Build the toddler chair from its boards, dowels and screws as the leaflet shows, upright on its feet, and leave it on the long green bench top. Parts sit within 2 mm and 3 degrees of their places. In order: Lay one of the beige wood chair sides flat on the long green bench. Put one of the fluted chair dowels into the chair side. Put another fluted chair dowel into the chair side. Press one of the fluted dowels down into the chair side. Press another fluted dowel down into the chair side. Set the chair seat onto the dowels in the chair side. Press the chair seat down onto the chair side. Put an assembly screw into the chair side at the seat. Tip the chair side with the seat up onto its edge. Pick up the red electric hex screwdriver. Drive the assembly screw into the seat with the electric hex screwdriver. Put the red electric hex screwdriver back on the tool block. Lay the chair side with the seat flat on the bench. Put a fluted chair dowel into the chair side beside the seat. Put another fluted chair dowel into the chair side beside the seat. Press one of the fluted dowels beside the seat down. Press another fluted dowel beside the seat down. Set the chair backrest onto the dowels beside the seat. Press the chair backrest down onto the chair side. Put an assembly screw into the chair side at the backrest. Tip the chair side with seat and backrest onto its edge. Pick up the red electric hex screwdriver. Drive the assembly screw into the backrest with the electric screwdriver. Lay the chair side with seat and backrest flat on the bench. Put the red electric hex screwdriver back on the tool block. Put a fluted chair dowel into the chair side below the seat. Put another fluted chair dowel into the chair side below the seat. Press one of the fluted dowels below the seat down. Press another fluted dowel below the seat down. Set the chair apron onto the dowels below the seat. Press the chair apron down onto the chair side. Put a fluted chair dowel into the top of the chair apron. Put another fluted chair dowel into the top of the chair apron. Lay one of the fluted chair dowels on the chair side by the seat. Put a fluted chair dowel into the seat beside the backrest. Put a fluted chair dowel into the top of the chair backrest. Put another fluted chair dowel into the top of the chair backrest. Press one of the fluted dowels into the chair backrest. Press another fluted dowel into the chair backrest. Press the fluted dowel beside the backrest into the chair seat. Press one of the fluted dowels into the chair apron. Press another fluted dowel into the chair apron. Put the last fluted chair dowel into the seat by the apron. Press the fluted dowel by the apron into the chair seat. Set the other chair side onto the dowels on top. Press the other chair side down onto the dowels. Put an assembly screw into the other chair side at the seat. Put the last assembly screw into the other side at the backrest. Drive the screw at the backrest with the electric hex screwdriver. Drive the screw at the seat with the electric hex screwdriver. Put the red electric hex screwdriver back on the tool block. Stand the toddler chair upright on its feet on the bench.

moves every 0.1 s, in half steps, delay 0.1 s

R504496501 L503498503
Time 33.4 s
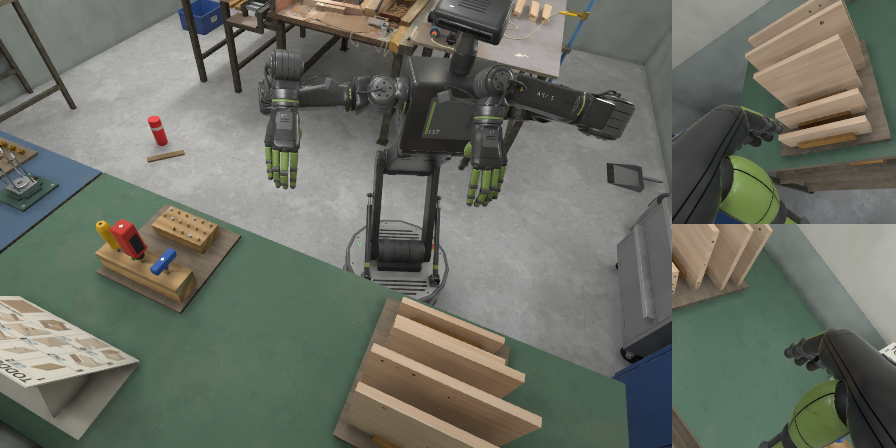C551 R483654417500600501499501400096t515488623i521606624m504606625r487607622l472604602e465658492 L586652406501600501501499600096t515512623i521394624m504394625r487393622l472396602e662620430

B503499496
B512496486
R500498500 B523492472
B533488459
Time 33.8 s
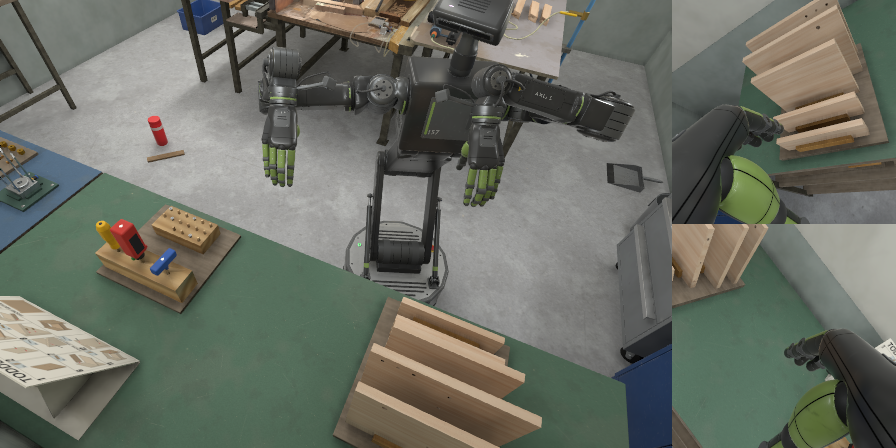C551 R480654419500600500496500400096t515488623i521606624m504606625r487607622l472604602e464658492 L583652405501600500504500600096t515512623i521394624m504394625r487393622l472396602e660620427

B542485449
B548482442
B552480437
B552480436
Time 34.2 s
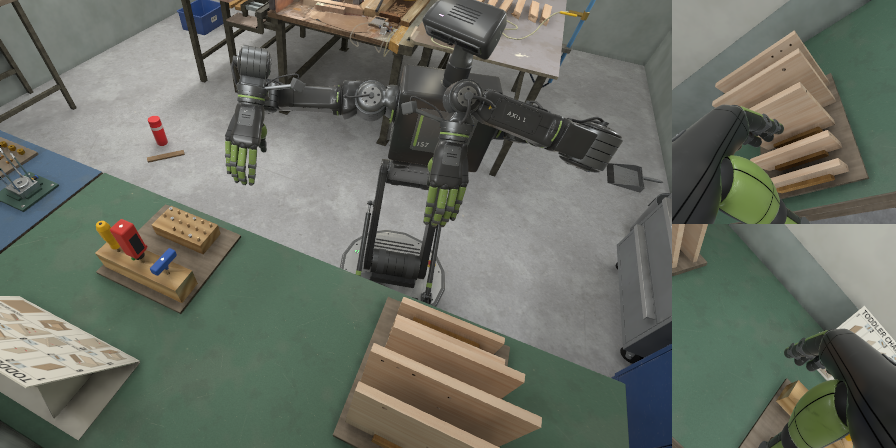C551 R461654419501600501483501402096t515488623i521606624m504606625r487607622l472604602e456658495 L562652391501600500517499599096t515512623i521394624m504394625r487393622l472396602e640620402

B550481438
B546483443
B540485451
R507496505 B531489462
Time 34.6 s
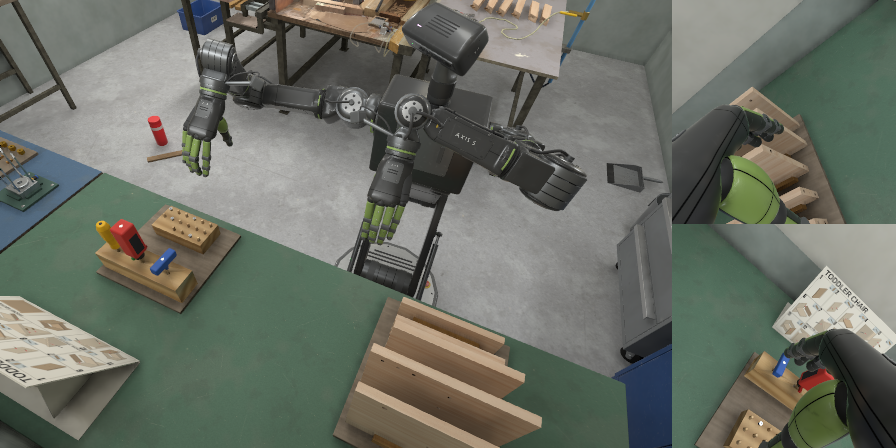C551 R437654424501600501465501406096t515488623i521606624m504606625r487607622l472604602e446658501 L531653378501600500535499594096t515512623i521394624m504394625r487393622l472396602e610620375

B520493475
B509497489
hold
hold
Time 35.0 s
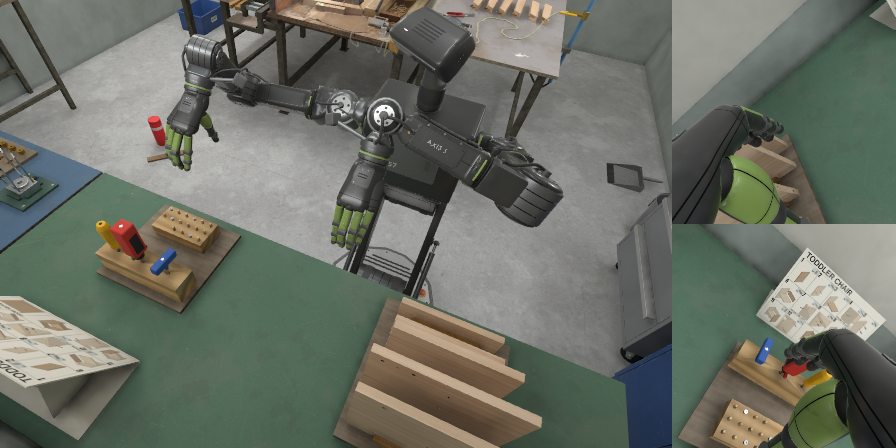C551 R427654428501600501457501410096t515488623i521606624m504606625r487607622l472604602e442657504 L517653375501600500542499591096t515512623i521394624m504394625r487393622l472396602e596620365

hold
hold
hold
hold
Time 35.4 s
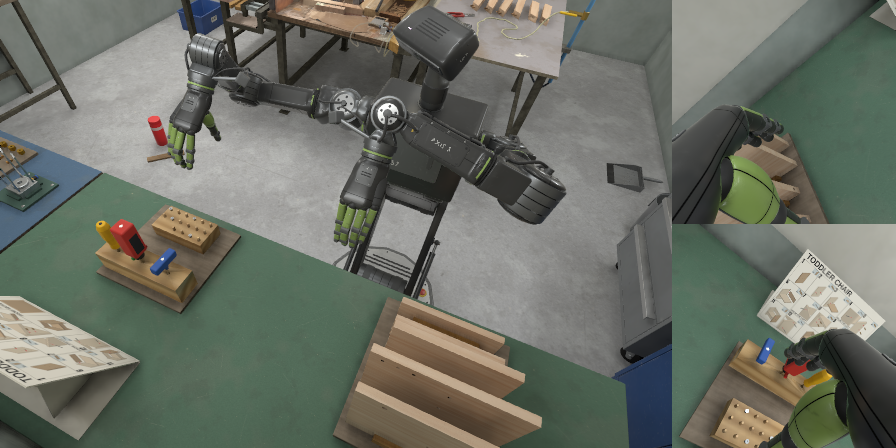C551 R428654428501600501457501410096t515488623i521606624m504606625r487607622l472604602e442658504 L517652375501600500542499591096t515512623i521394624m504394625r487393622l472396602e596620365

hold
hold
hold
L499522470494500487500t500496501i500504501m500505500r500505500l500503502e494486510
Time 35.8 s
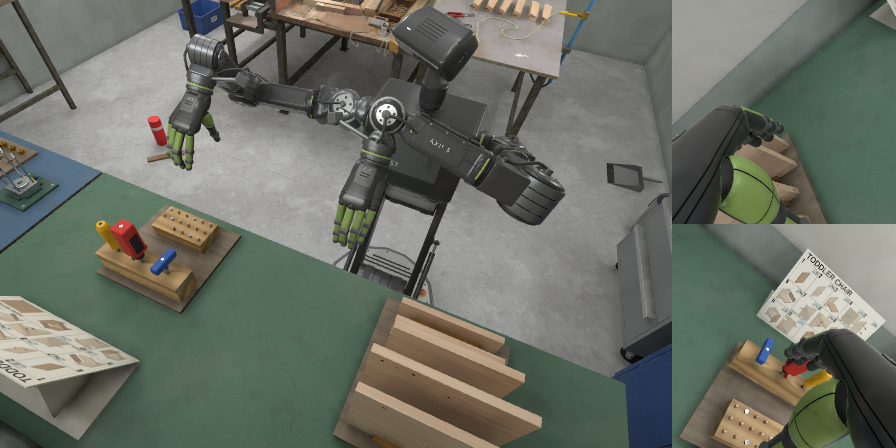C551 R428654428501600501457501410096t515488623i521606624m504606625r487607622l472604602e442658504 L517652375501600500542499591096t515512623i521394624m504394625r487393622l472396602e596620365

L496546436487500473500t500489501i500512501m500512500r500512500l500509505e482490512
L495556422485500468500t500488501i500514501m500512500r500512500e469506507
L495556422484500470500t500488500i500511500m500512500r500512500l501509504
L496556423484500470500t500488500i500511500m500512500r500512500l501510503
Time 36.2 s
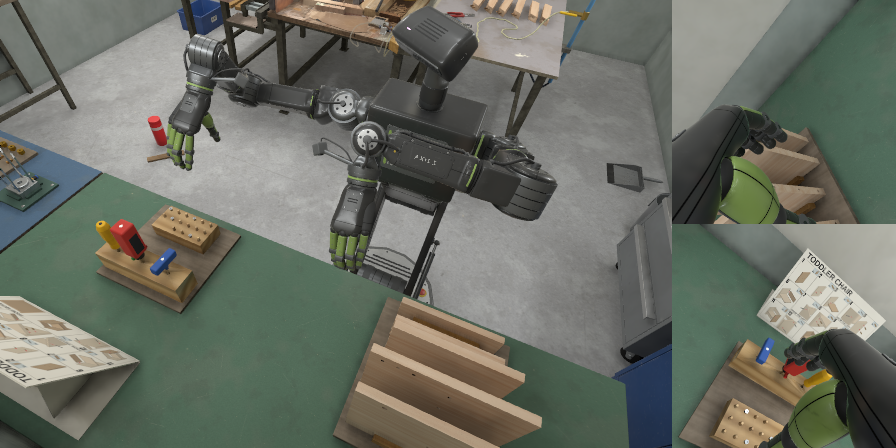C551 R427654428501600501457501410096t515488623i521606624m504606625r487607622l472604602e442658503 L516662362520598492542499591079t515500624i521408626m504406625r488405622l472404607e593619367

L497556426484500470500t500488500i500511500m500512500r500512500l500510502
L496556425484500470500t500487500i500511500m500512500r500512500l500513501
L496556425482500469500t500495500i500502500m500501500r500505500l500506500
L500558425482500469500t501478497i500510499m500506499r500505500l500505500e451554504
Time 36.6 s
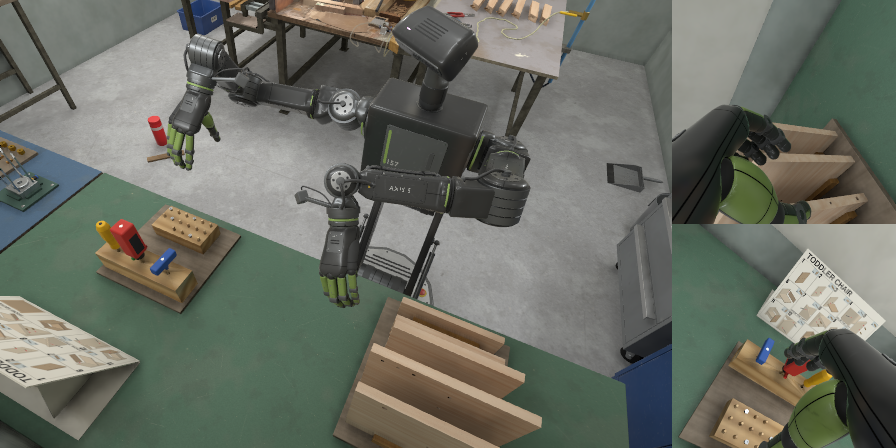C551 R428654428501600501457501410096t515488623i521606624m504606625r487607622l472604602e442658504 L516674344542589482541499591049t515485624i521421626m504421625r488421622l472419610e584625367

L504562426484500470500t500498500i500504500m500504500e458576498
L514568428487500473500t500495499i500505499m500504499e471586493
L526572435489500478500t499507501i500498500m500501500e488590487
L541572445491500484500e512576481
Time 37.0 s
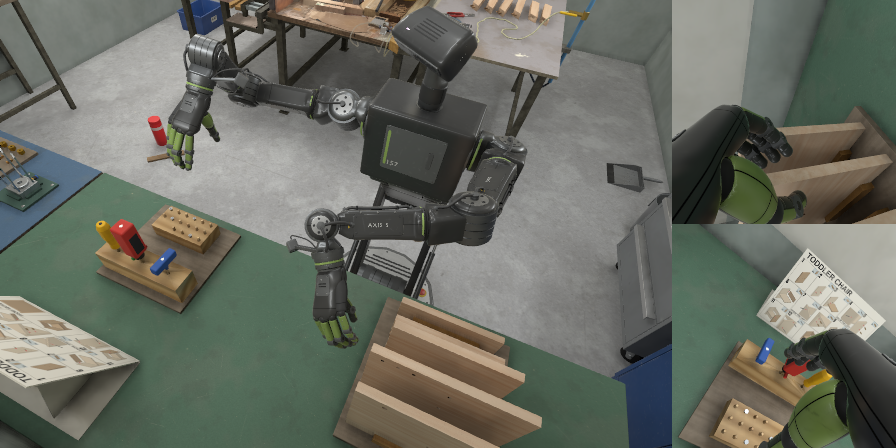C551 R427654428501600501457501410096t515488623i521606624m504606625r487607622l472604602e442658504 L517688328560576474541499591037t515477624i521427625m504424625r488424622l472422609e576640367

L548568457494500489500e523556481
L532540474
L514514493
hold
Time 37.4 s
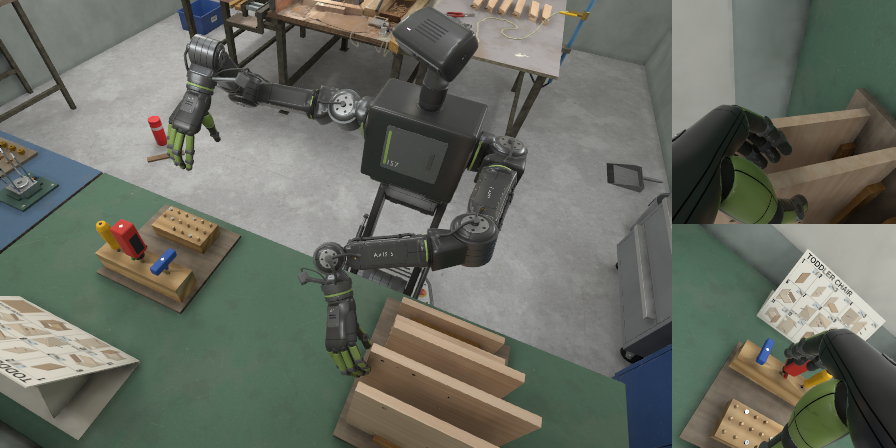C551 R428654428501600501457501410096t515488623i521606624m504606625r487607622l472604602e442658504 L525699320565571472541499591042t515481624i521425625m504424625r488424622l472422609e579652363

hold
hold
hold
hold
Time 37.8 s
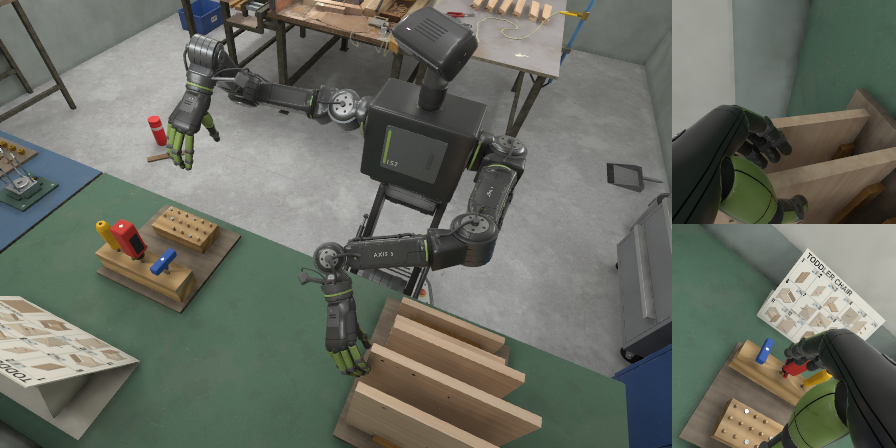C551 R427654428501600501457501410096t515488623i521606624m504606625r487607622l472604602e442658504 L525699320565571471541499591042t515481624i521425625m504424625r488424622l472422609e580652363

hold
hold
L504494501
hold
hold
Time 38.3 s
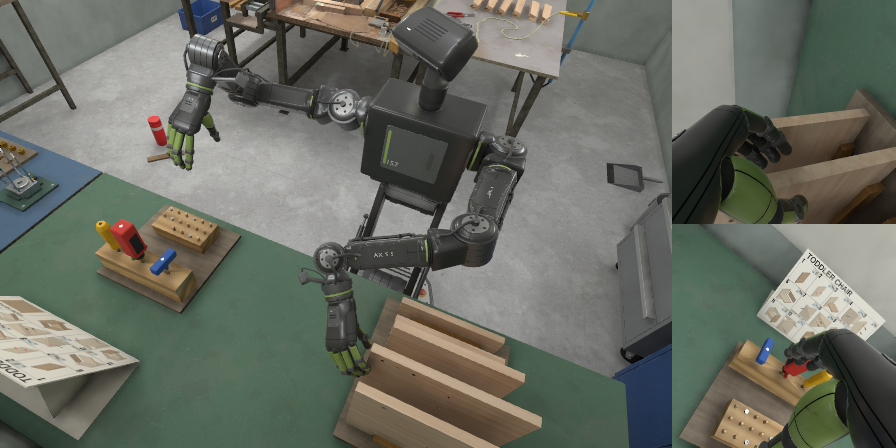C551 R427654428501600501457501410096t515488623i521606624m504606625r487607622l472604602e442658504 L525699320564571471541499591042t515481624i521425625m504424625r488424622l472422609e580652363

hold
L517516494
L529534486
L536540484
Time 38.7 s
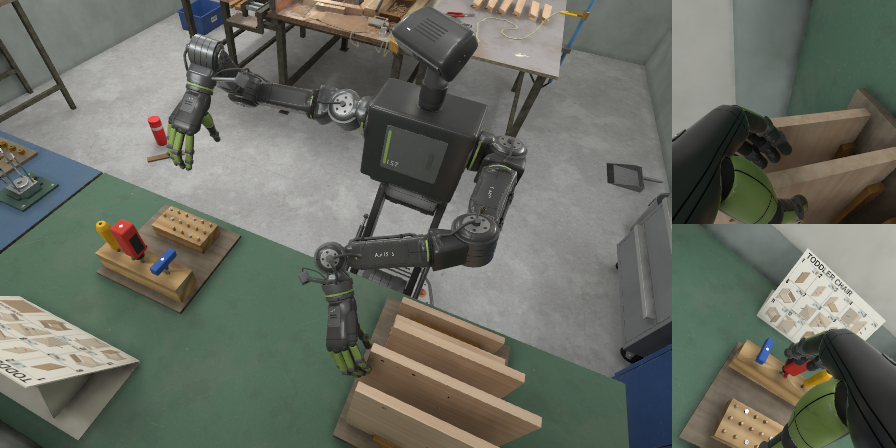C551 R427654428501600501457501410096t515488623i521606624m504606625r487607622l472604602e442658504 L526700320564571471541500591042t515481624i521425625m504424625r488424622l472422609e581652363

L536536486
L536534486
L531530487
L522518494
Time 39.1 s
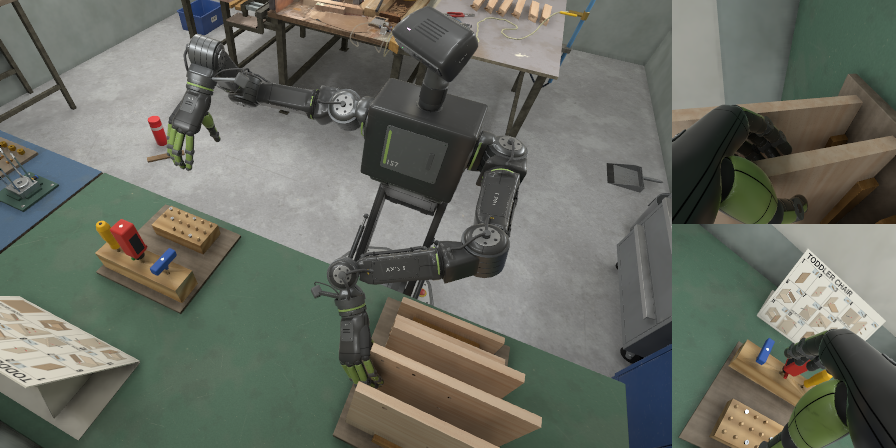C551 R428654428501600501457501410096t515488623i521606624m504606625r487607622l472604602e442658504 L533709316564571471541500591042t515481624i521425625m504424625r488424622l472422609e587656360

hold
L512502498t500495500i500505500m500504500r500505500l501504500
hold
Lt500495500i500505500m500504500r500505500l500504500
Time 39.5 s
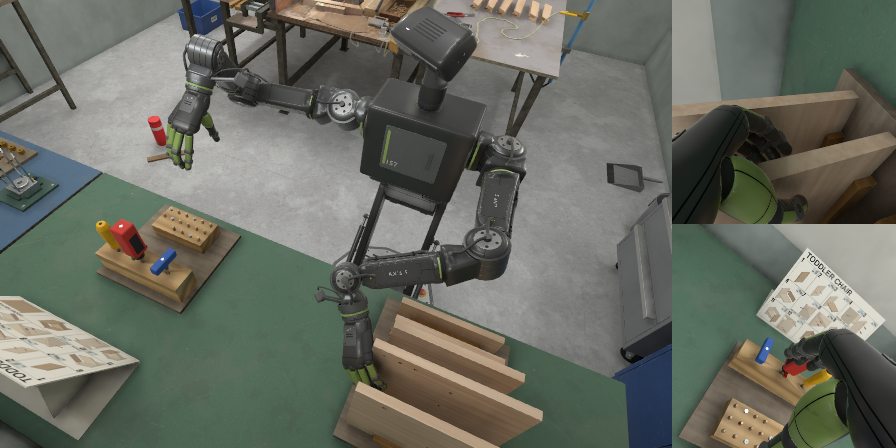C551 R427654429501600501457501410096t515488623i521606624m504606625r487607622l472604602e442658504 L534711315565570471541499591040t515480624i521426625m504425625r488425622l472423609e588658359

Lt500496500i500505500m500504500r500505500l500504500
Lt500496500i500504500m500504500r500505500l500504500
Lt500496500i500505500m500504500r500505500l501504500
Lt500495500i500505500m500504500r500505500l501505500
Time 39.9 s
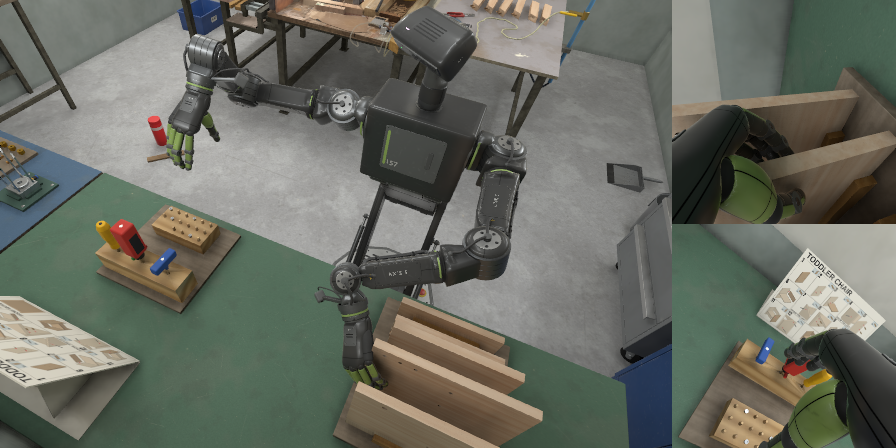C551 R427654428501600501457501410096t515488623i521606624m504606625r487607622l472604602e442658504 L534711315566570471541499591028t515474625i521433625m504431625r488432622l472429610e588658359

Lt500495500i500505500m500504500r500505500l501505500
Lt500501500i500505500m500504500r500505500l500505500
Li500505500m500504500r500505500l500506500
Li500505500m500504500r500505500l500506500
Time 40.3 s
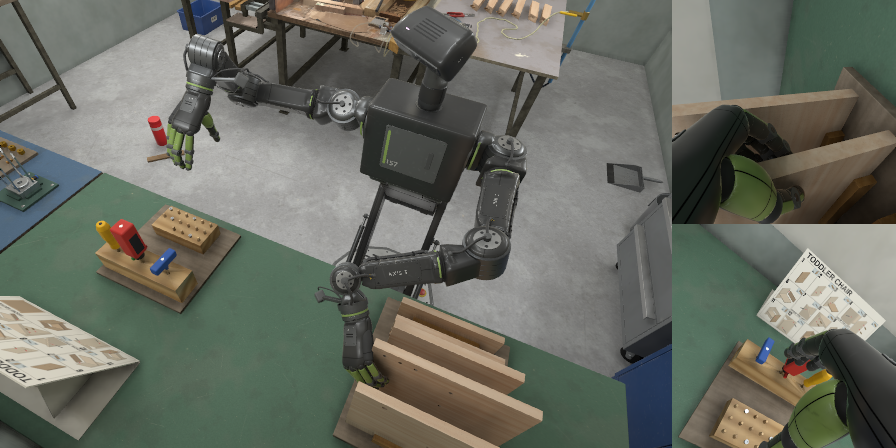C551 R427654428501600501457501410096t515488623i521606624m504606625r487607622l472604602e442658504 L534711316566570471541499591020t515472625i521439625m504436625r488439622l472435610e588658359

Li500505500m500504500r500505500l501506500
Li500501500m500504501r500505500l501506500
Lm500504500l501506500
Lm500505500r500500499
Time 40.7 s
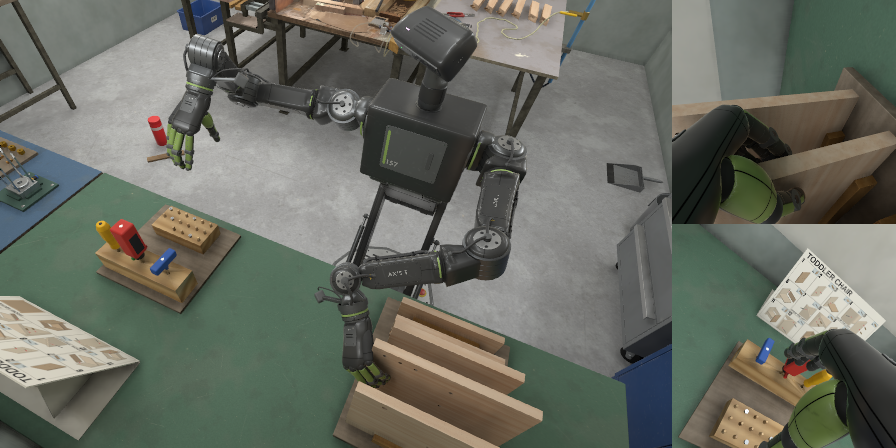C551 R427654428501600501457501410096t515488623i521606624m504606625r487607622l472604602e442658503 L534711315566570471541499591017t515474625i521442626m504441625r487444622l472443610e588658359

L511500500m500506500
Lt502478493i499511496m500505497r501504498
Lt505459482i499521491m501510494r501505498l501502499
Lt508448470i498528485m501515491r501507497
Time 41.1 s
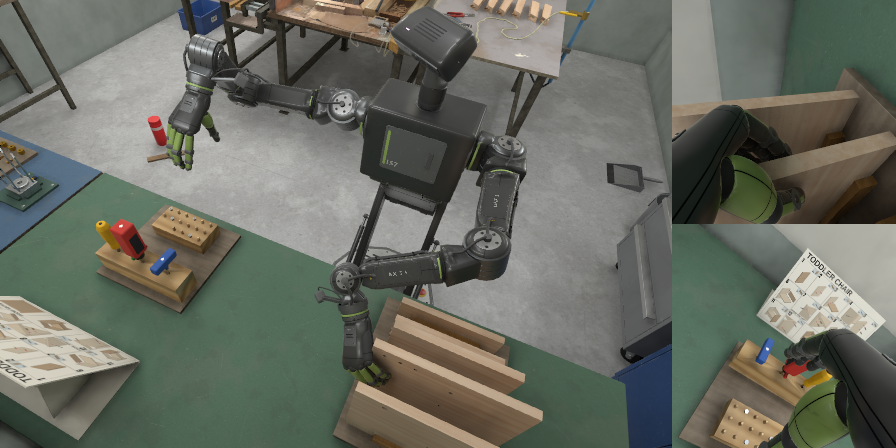C551 R427654428501600501457501410096t515488623i521606624m504606625r487607622l472604602e442658504 L534711315565570471542499591014t515472624i521443625m504444626r488444621l472446610e588658359

Lt507450470l501503499
Lt507449470i495528485m500516492l501504498
Li497529485l502505498
L510500497
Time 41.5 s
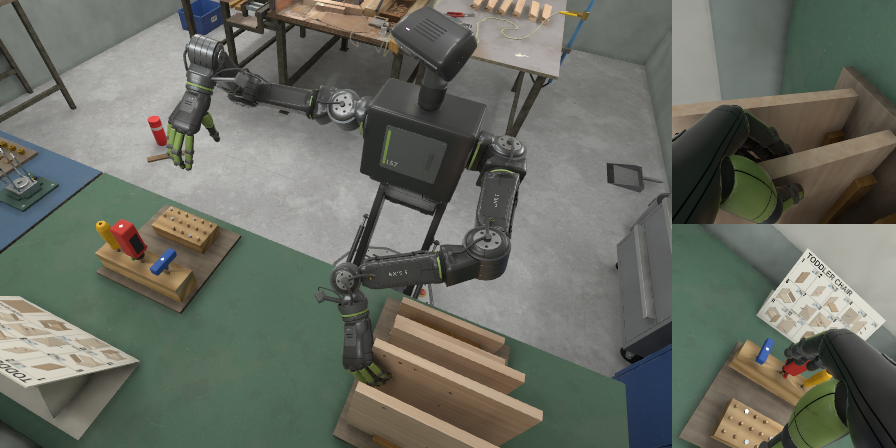C551 R427654428501600501457501410096t515488623i521606624m504606625r487607622l472604602e442658504 L534711315566570471542498591011t515470624i522444625m503444625r488445621l471446610e588658359

L508500497
L509500495
L507500492
L507500492
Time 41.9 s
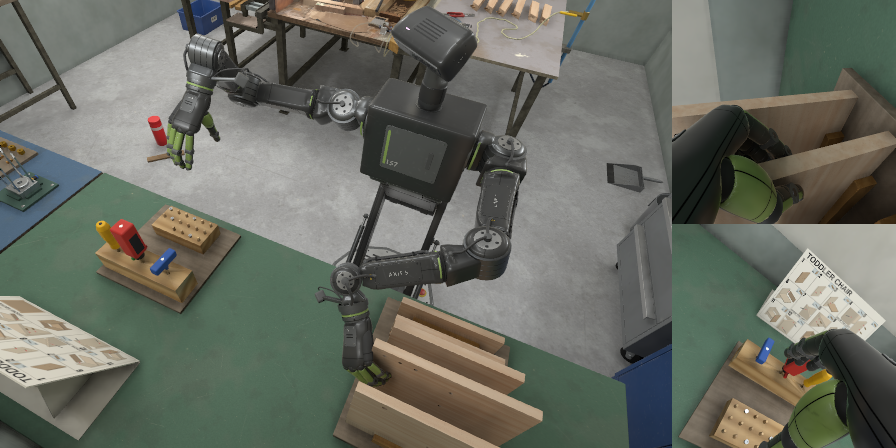C551 R427654429501600501457501410096t515488623i521606624m504606625r487607622l472604602e442658504 L534711315565570471542498591011t515471624i521444625m501445625r488445621l471447609e588658359

L506500490t507448469l502503499
L506500490
L506498490
L495484496498498510500
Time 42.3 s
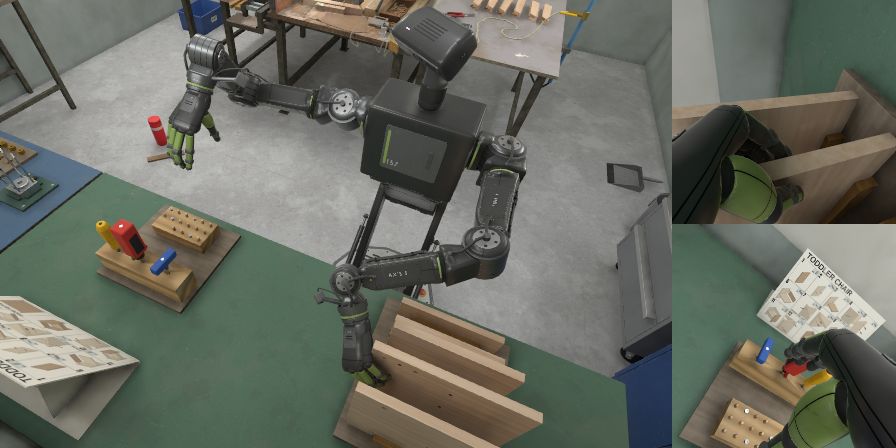C551 R427654429501600501457501410096t515488623i521606624m504606625r487607622l472604602e442658503 L534711315565570472542498591011t514471624i521445625m501445625r488446621l471447609e587658360

L476456506503498519500e495474502
L463426511506500528500e500460500
L459410516507500535500e512456498
L479408509510500539500
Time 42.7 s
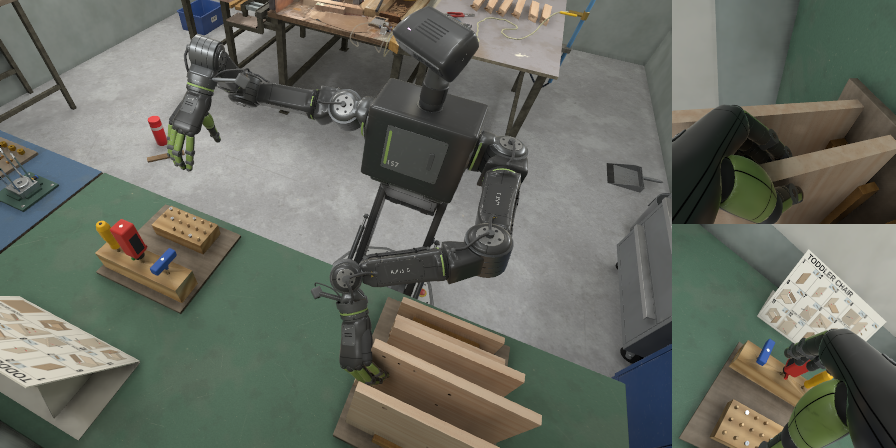C551 R428654428501600501458501409096t515488623i521606624m504606625r487607622l472604602e442658504 L530705315560576476541497591011t514472624i520446625m501446625r488446621l471447609e587654360

L503408497510500539500
L522412487512498539500
L533416483512498539500
L537420483511500541500
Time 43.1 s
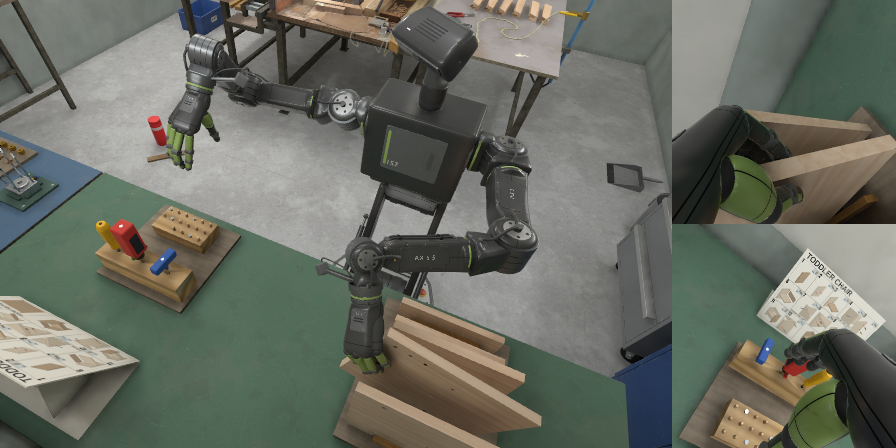C551 R427654428501600501457501410096t515488623i521606624m504606625r487607622l472604602e442658504 L529691316543589483541498591011t514472624i520446625m501445625r488446621l471447609e597647357

L539424483513500542500
L543428483513498542500
L546432482513498544500t510447468m504515491e585496498
Re499502497 L552440478514498545500
